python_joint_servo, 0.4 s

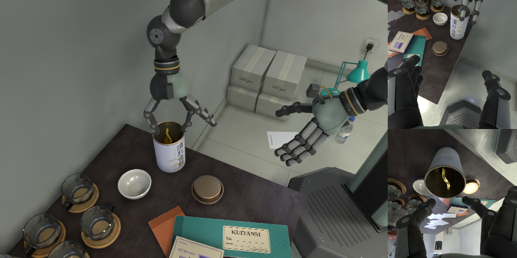R joints 108 13 -132 50 -49 49 -28, 735 -138 164, 6 34 -94, -98 17 0, 53, tips 0 -43 145, 23 103 129, 0 27 147, -23 102 129. L joints 105 21 -100 134 -76 -40 -92, 490 -13 189, 66 -30 -69, -42 -91 -1, 124, tips 0 72 145, 23 -70 147, 0 -70 147, -23 -70 147. Torso joints 642. Camera 840 365 719, -21 -64 -74, -95 31 0
right.servo_j([1.884, 0.232, -2.297, 0.864, -0.856, 0.857, -0.497])
right.gripper.move(0.053)
right.move_thumb(0.000, -0.043, 0.145)
right.move_index(0.023, 0.103, 0.129)
right.move_middle(0.000, 0.027, 0.147)
right.move_ring(-0.023, 0.102, 0.129)
left.servo_j([1.825, 0.358, -1.738, 2.343, -1.335, -0.694, -1.599])
left.gripper.move(0.124)
left.move_thumb(0.000, 0.072, 0.145)
left.move_index(0.023, -0.070, 0.147)
left.move_middle(0.000, -0.070, 0.147)
left.move_ring(-0.023, -0.070, 0.147)
torso.move(0.642)

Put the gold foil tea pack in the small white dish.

right.servo_j([1.862, 0.225, -2.346, 0.791, -0.817, 0.928, -0.561])
right.gripper.move(0.033)
right.move_thumb(0.000, -0.027, 0.145)
right.move_middle(0.000, 0.022, 0.147)
right.move_ring(-0.023, 0.103, 0.129)
left.servo_j([1.826, 0.357, -1.739, 2.344, -1.336, -0.694, -1.598])
left.move_index(0.023, -0.069, 0.147)
